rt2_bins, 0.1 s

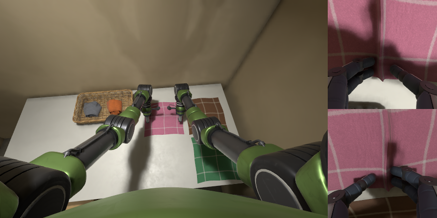R 527 -132 815, 2 0 -100, 100 -2 2, 27, tips 0 -21 143, 12 23 145, -12 23 145. L 531 82 815, 1 0 -100, -100 2 -1, 27, tips 0 22 143, 12 -22 145, -12 -23 145. Base. Head -3 62. Camera 97 -4 1744, 47 -2 -88, -5 -100 0

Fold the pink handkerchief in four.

0 128 128 129 128 128 128 239 128 130 128 128 126 128 128 126 128 128 128 128 128 128 128 238 128 127 128 128 130 128 128 130 128 128 128 128 128 128
